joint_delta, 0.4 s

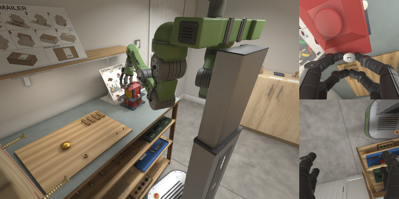R joints 73 -52 85 84 111 158 -51, 164 -464 89, 0 0 -100, 0 100 0, 126, tips 18 -74 147, 18 74 147, -18 74 147, -18 -74 147. L joints -18 12 82 19 97 154 119, 559 113 185, 2 29 -96, -99 11 1, 19, tips 18 17 146, 18 -17 146, -18 -7 142, -18 6 142. Torso joints 737. Base. Camera -325 650 635, 66 -58 -48, -65 -76 3

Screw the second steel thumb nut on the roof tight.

R498487524487504494507500i500500500m500500500 L517344592614721288121486t499491497i500511496m500501500r500499500 T495 B500500500
